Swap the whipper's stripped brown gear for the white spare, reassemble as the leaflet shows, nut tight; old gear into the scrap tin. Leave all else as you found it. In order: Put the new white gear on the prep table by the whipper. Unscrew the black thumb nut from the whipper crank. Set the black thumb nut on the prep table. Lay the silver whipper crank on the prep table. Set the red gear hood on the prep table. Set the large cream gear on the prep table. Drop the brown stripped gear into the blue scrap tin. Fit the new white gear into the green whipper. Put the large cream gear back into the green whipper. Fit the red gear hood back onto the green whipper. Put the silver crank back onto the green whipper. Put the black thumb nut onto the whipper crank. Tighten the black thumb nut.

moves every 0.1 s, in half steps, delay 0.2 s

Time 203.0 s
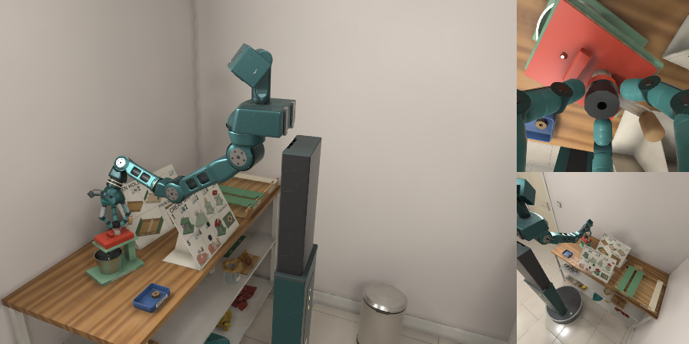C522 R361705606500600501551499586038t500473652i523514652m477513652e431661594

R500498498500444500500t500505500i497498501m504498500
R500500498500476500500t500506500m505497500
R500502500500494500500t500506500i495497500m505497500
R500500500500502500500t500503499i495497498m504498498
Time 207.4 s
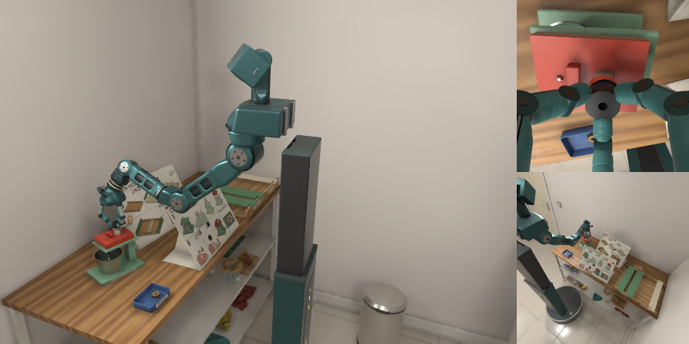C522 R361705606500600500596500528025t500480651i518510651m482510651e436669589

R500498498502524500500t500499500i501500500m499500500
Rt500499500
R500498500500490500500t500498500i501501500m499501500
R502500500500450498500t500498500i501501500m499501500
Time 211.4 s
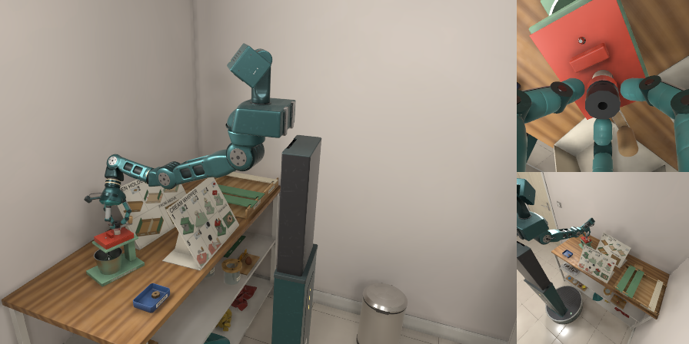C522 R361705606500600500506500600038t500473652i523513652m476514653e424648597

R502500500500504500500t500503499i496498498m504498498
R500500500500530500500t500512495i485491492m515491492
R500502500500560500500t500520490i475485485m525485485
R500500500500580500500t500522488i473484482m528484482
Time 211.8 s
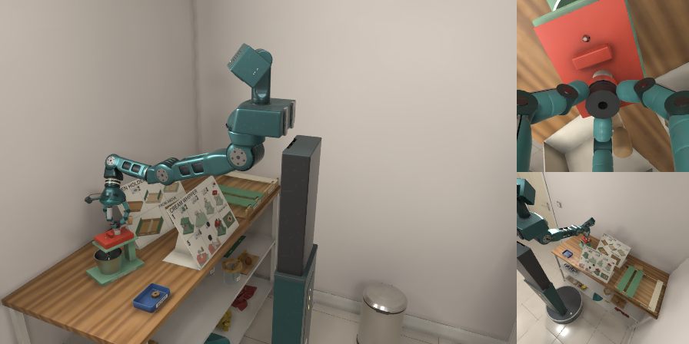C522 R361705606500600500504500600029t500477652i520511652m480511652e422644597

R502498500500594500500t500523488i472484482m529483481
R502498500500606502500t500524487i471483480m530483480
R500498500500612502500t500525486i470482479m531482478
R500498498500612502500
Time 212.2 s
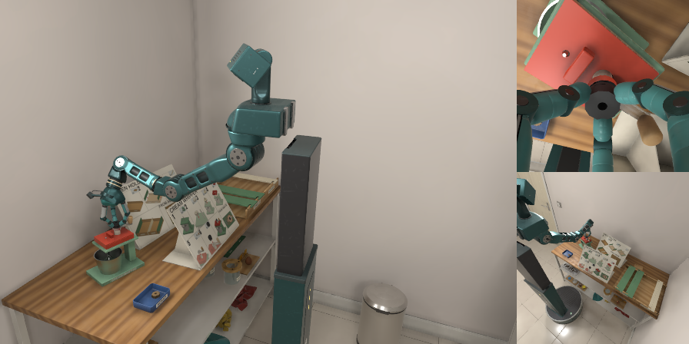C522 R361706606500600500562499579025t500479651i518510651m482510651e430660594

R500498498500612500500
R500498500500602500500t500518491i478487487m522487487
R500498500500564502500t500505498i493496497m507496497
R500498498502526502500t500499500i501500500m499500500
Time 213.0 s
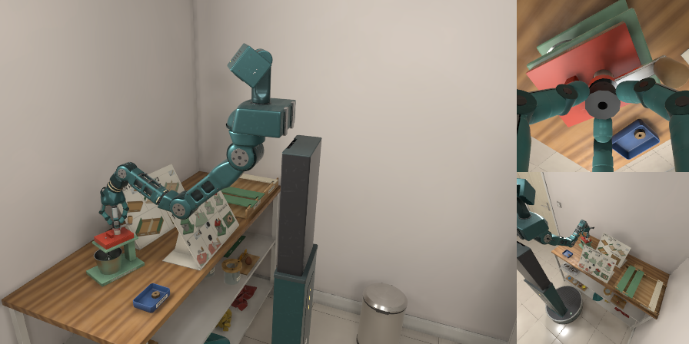C522 R361705606499600500599501488029t500477652i520511652m480512652e437673584

Rt500498499
Rt500499500i501501500
R500500500500470500500t500499501i502501501m498501501
R502500500500426500500t500499501i503501501m498501501
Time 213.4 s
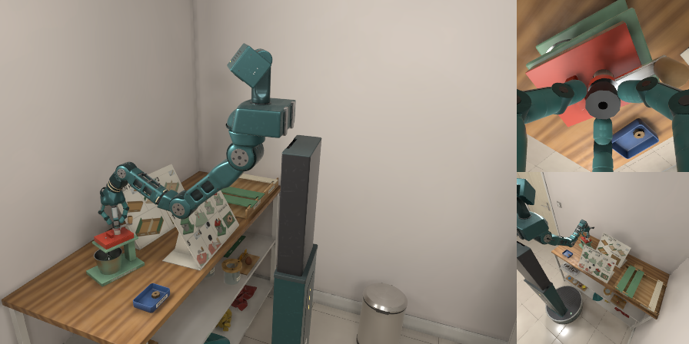C522 R361705606500600500599500488034t500474651i521512651m478513651e437673585

R502500502500398500500t500498501m498501501
R500500502500390500500
R498498502498388500500
R498498500498388500500i501501500
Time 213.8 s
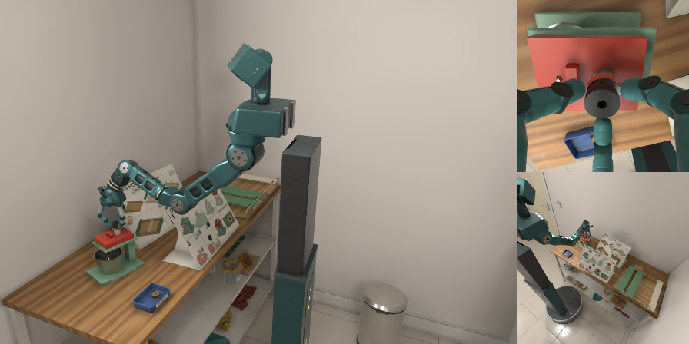C522 R362706606500600501591500542038t500473652i523513652m477514652e436670589

R498498500500396500500
R500500500500408500500
R500500500500418500500t500502500i499499500m501499500
R500498500500446500500t500505500i497498500m504498500
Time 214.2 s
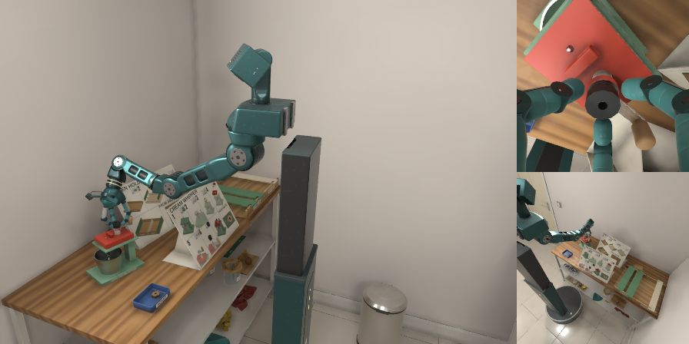C522 R361705606500600501533499594039t500472652i524514652m476514652e428657595

R500498500498476500500
Rt500505500i497498500m504498500
R500500500500504500500i496498500m504498500
R500500500502530500500t500501500
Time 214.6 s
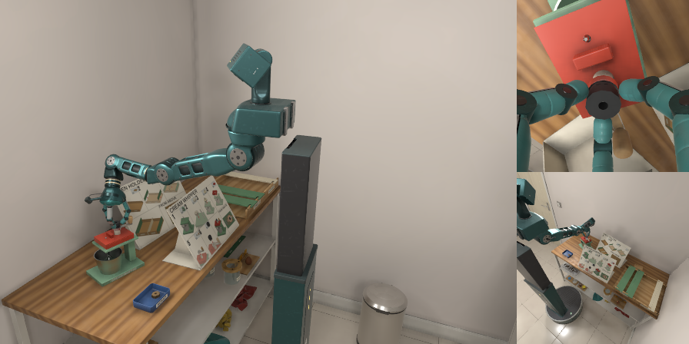C522 R361705606500600500501500600032t500477652i522513652m479512652e422644597

R500502500500560500500t500505498i496498498m505497498
R500502500500580500500t500516493i483490491m519489490
R500500500500594500500t500525487i473484482m529483480
R500500500500606500500t500523488i475485484m527484482
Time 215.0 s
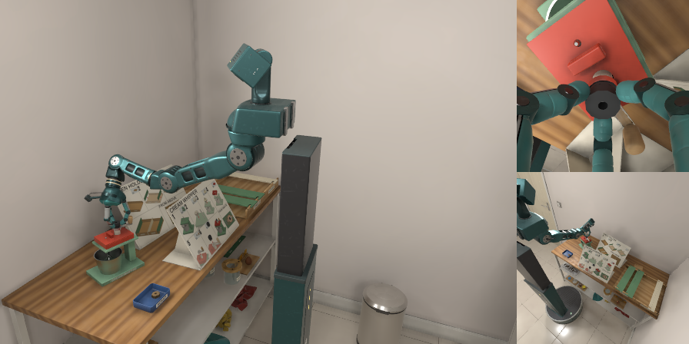C522 R361705606500600500530500595028t500478652i519511652m481511652e426652596

R502500500500610502500t500521489i477487486m525485484
R502498500500612502500t500520490i479487487m524486485
R502498500500612500500t500519491m523486486
R500498500500602500500t500514494i485491492m516490491
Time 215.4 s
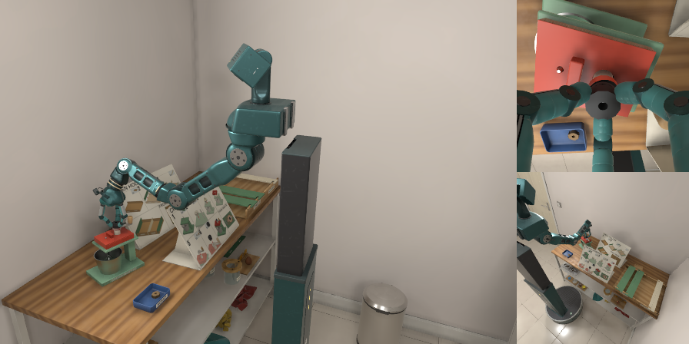C522 R361706606500600500588500547025t500479652i518510651m482510652e434667591

R500498500500564502500t500504498i495497498m505497498
R500498500500526502500t500499500i501500500m499500500
Rt500499500
R500500500502490498500t500498500i501501500m499501500
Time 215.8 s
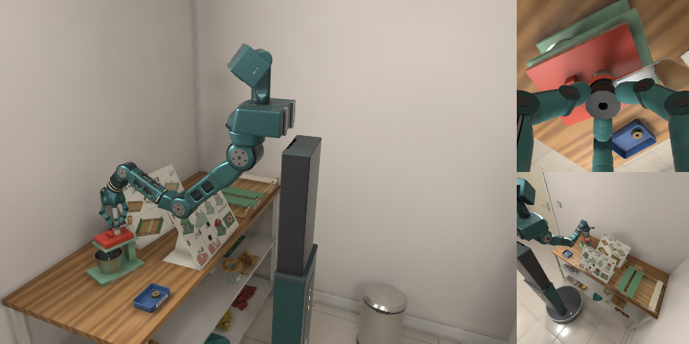C522 R361705606499600500599501489027t500479652i519511651m481511652e437673585

R502500498502448498500t500498500i502501500m499501500
R502500498500408498500t500495500i504502500m496502500
R500500502500392500500i505503500
R500500502500388500500t500497500i503502501
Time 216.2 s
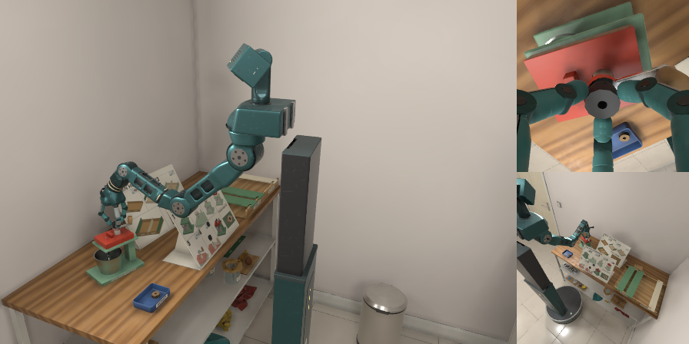C522 R362705606500600501599500513032t500475653i521512652m479512652e437672586

R500500502498388500500
R498498500498390500500
R498498500498402500500
R498500500500412500500
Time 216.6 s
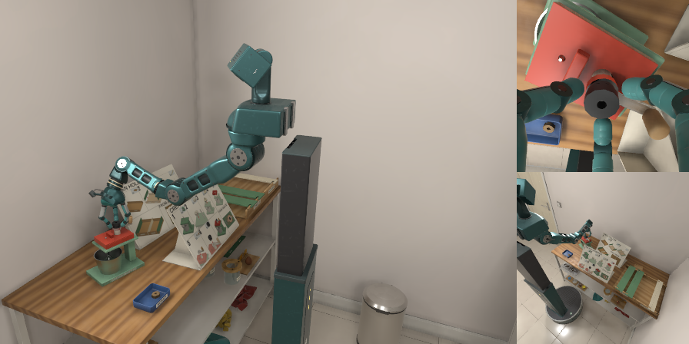C522 R362706606500600501558499582040t500472653i525514653m476514653e432663593

R500500500500432500500t500505500i495497500m505497500
R500498498500462500500
R502500500500486500500t500505500i495497500
R500500500t500503499i496498499m503498499
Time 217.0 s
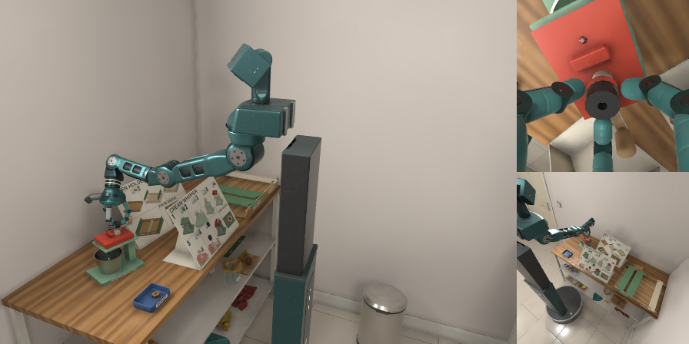C522 R361705606500600500504500600035t500474653i523513653m478513653e423646597

R500500500500514500500t500511495i486492493m514492493
R500500500500546500500t500516492i480488488m521488488
R500500500500572500500t500516493i480488488m521488488
R500500500500588500500t500516493i479488488m522487487
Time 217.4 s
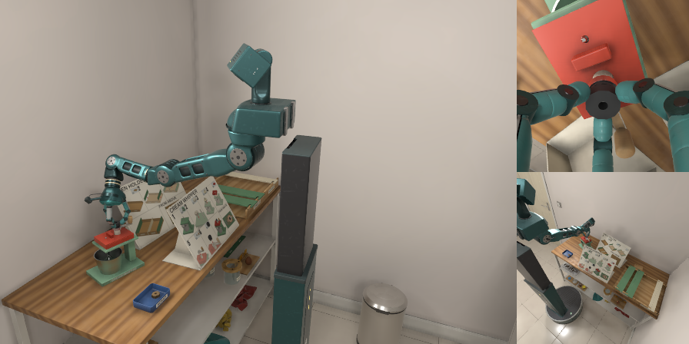C522 R361706606500600500509500600026t500479652i518511652m481511652e423646597

R502498500500600502500t500518491i477487486m524486485
R502498500500608502500t500520490i475486484m526485483
R500500500500612500500t500522488i473484482m528484481
R500498500500614500500t500524487i471483480m530483479
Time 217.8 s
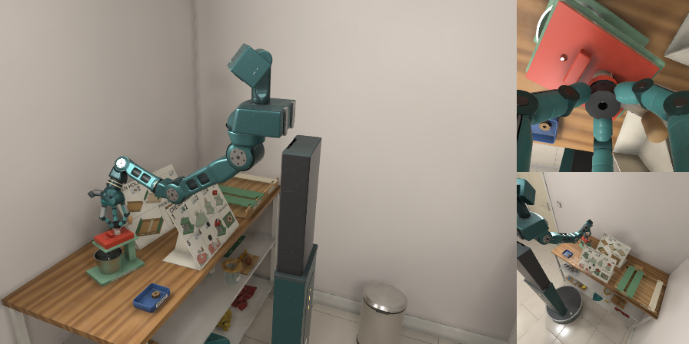C522 R361706606500600500569500572025t500479651i518510651m482510652e431662594

R502498500500612502500t500522488i472484481m529483480
R500498500500584502500t500511495i486492492m515491492
R500498498500542500500t500499500i500500501m500500501
R500498498500512500500i501500500m499500500
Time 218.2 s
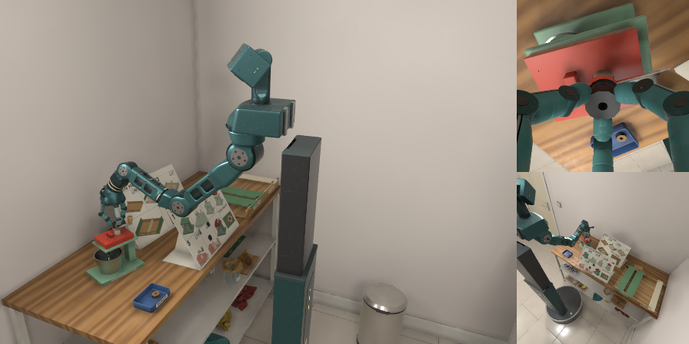C522 R361706606500600500600500499025t500479651i518510651m482510652e437672587

Rt500499500i501501500m499501500
R500500500502472500500t500498500i501501499m499501499
R502500500502426498500t500497499i502501499m498501499
R502500500500398498500i502501499m497502499
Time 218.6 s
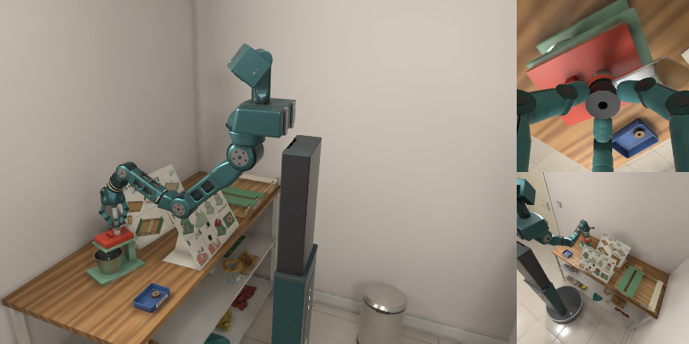C522 R361705606499600500600501491030t500477652i520512652m480512652e437673585

R500500500498390500500t500498500m498501500
R500500502498388500500i502501501m498501501
R500500502500388500500t500498501i502501501m498501501
R498500500500394500500i502501501
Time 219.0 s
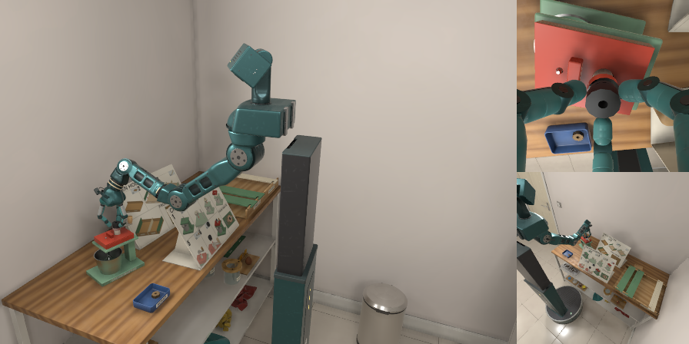C522 R362706606500600501580499560035t500474651i522513651m478513652e435668590

R498500500498406500500
R498498500498418500500t500501500i499499500m502499500
R500498500500446500500t500503500i497498500m504498500
R502498498500476500500
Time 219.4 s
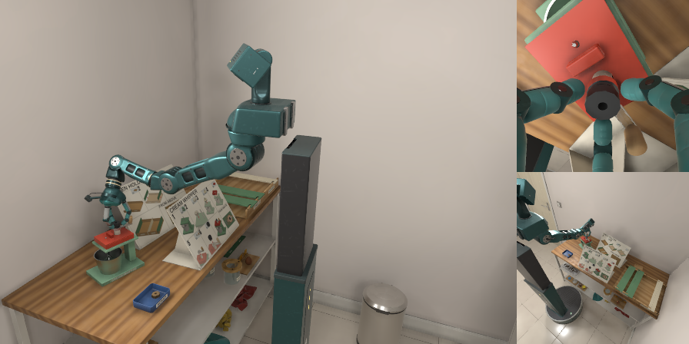C522 R361706606500600500518500598038t500473652i524514652m476514652e426653596

Rt500503500i497498500m504498500
R500500500500504500500t500503500i497498500m503498500
R500502502500530500500t500503501i497498500
R500502500500560500500t500501500i497498499m504498499
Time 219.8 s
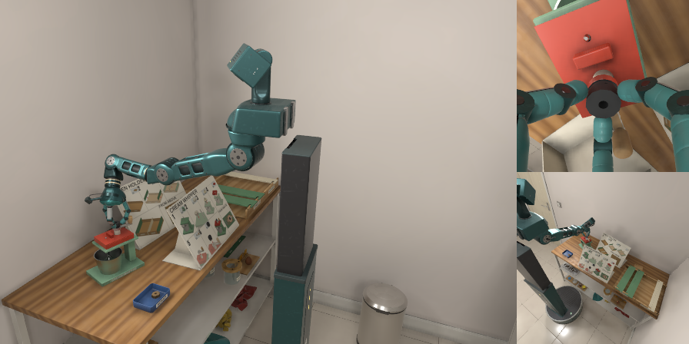C522 R362705606500600500501500600031t500476652i521512652m480512652e422644597

R500502500500580500500t500511495i486492493m516491492
R500500500500596500500t500520490i476486485m526485484
R500500500500606502500t500520490i476486485m526485483
R500500498500612502500t500517491i479488487m523486485
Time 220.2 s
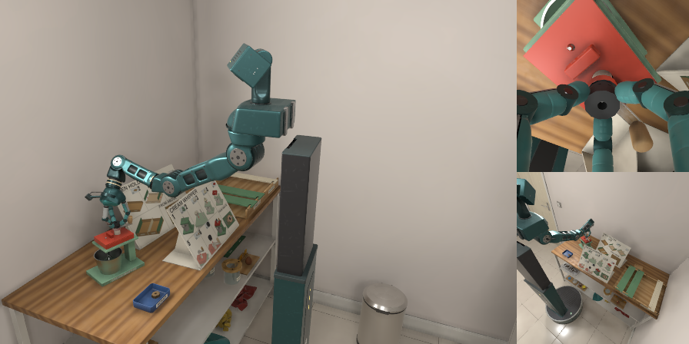C522 R361706606500600500545499589026t500478652i518510652m482511652e428656596

R500498498500612502500t500519490i477487485m525485483
R500498498500612500500t500521489i474485483m527484481
R500498500500602502500t500516492i480488488m521487487
R500498500500564502500t500505498i494496497m507496497
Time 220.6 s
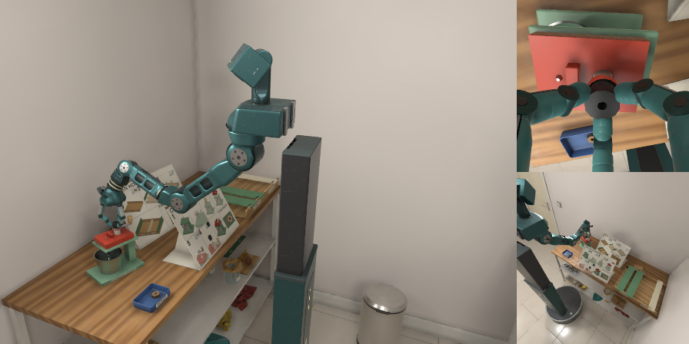C522 R362706606500600500596500528025t500479651i518510651m482510652e436669589

R500498500500526500500t500499500i501500500m499500500
Rt500498500i501501500m499501500
Rt500498500i501501500m499501500
Rt500498500i502501500m499501500
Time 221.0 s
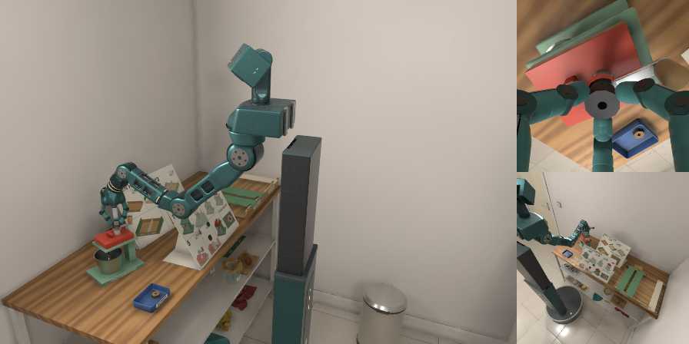C522 R362706606500600500599500488028t500477652i519511652m481511652e437673585

R500500498t500497500i502501500m498501500
Rt500499500i502501500m498501499
Rt500499500i502501500m497502500
Rt500499500i502501500
Ri502501500
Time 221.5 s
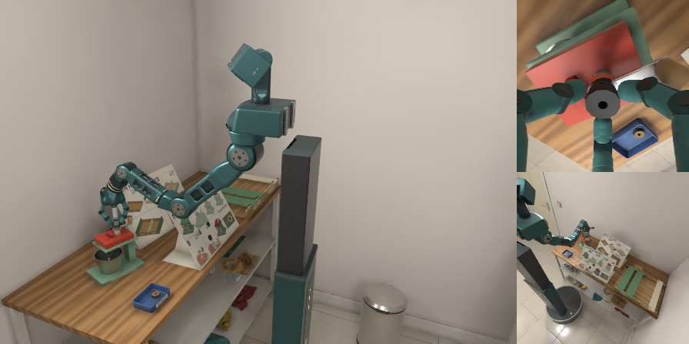C522 R361705606500600500599500488034t500474652i521512652m478512652e437673585

Rt500498500
Rt500499501i502501501
Rt500499501
hold
R500500500500472500500
R502502500500426500500
R502500500500398500500
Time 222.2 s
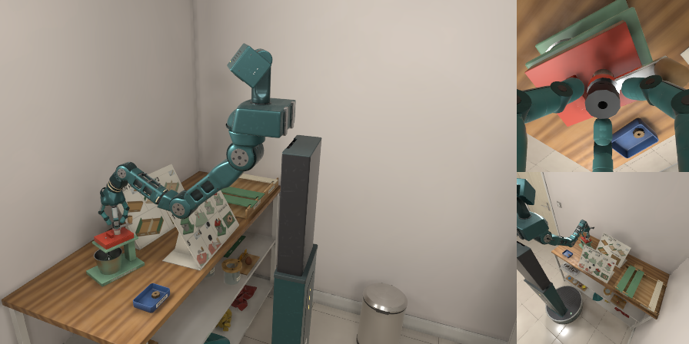C522 R362706606500600500599500489039t500472653i524514653m476514652e437673585

R500498500500390500500
R498498502500388500500
R498500502500388500500
R498500500498394502500
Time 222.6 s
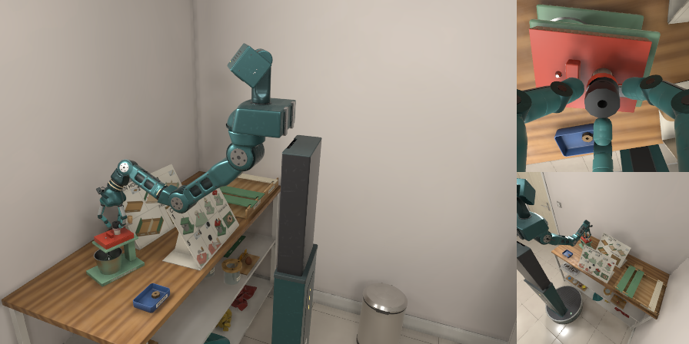C522 R362706606501600501586499551040t500472653i525514653m476514652e435668590

R498498500498404500500
R500498500500418500500t500503500i497498500m502499500
R500498498500448500500t500506500i495497500m504498500
R500500498500478500500
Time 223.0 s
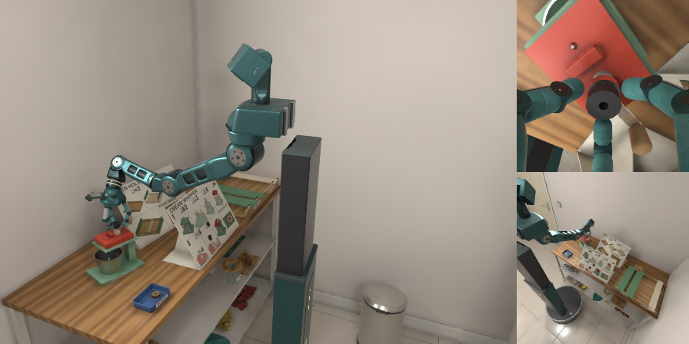C522 R362706606500600500525500597040t500472653i525514653m476514652e426653596

R500500500t500505500i495497500m504498500
R500500500500506500500t500503498i496497498m504498498
R500502502500534500500t500510495i486492493m513493494
R500500502500562500500t500514494i482489490m517490491
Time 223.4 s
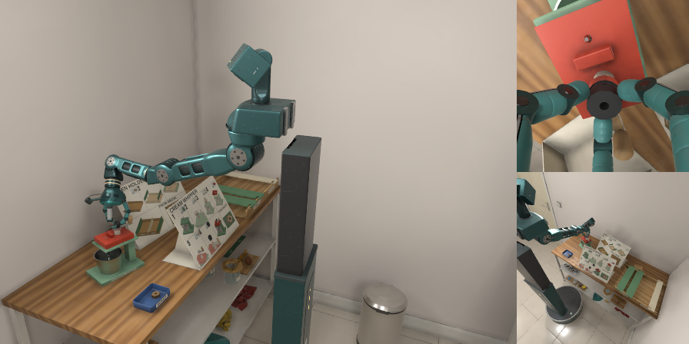C522 R362706606500600500500500600030t500478653i521512653m480512652e422644597

R502500500500580500500t500514494i482490490m518490491
R502500500500596500500t500516492i479488488m520488488
R502500500500608502500t500516492
R502498500500612502500t500518491i477487486m522487487
